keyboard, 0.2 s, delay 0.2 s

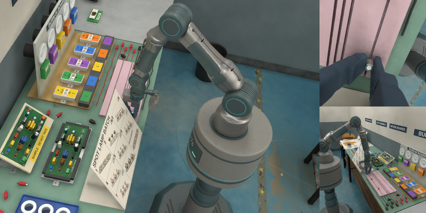R 94 1495 1328, 0 100 0, 99 0 -14, 12. Base. Camera 1523, 11 73 68, 99 -15 0

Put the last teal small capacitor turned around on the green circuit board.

> a1 r26 w1 x4
